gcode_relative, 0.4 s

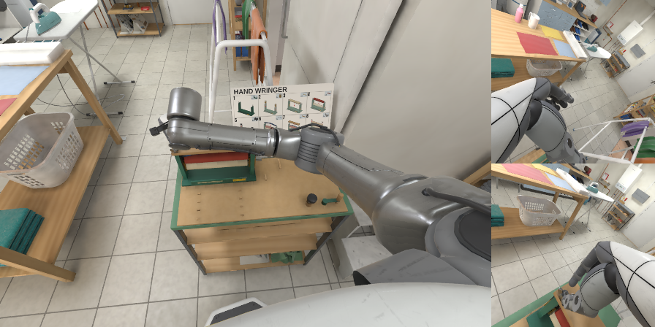R 678 60 221, -3 8 -100, 94 35 0, 8, tips 16 34 134, 16 68 135, 7 47 80, -11 44 71. L 591 238 643, 61 -69 -39, -58 -72 37, 104, tips 9 10 133, 25 -112 135, 6 -113 135, -11 -113 131. Base. Head -17 52. Camera 129 -21 755, 59 -18 -79, -29 -96 0

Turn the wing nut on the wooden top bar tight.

T1 G91 G1 X-1.5 Y0.4 Z5.0 A-10.8 B-5.1 C49.8 S7.4
T2 G91 G1 X-0.2 Y0.8 Z0.0
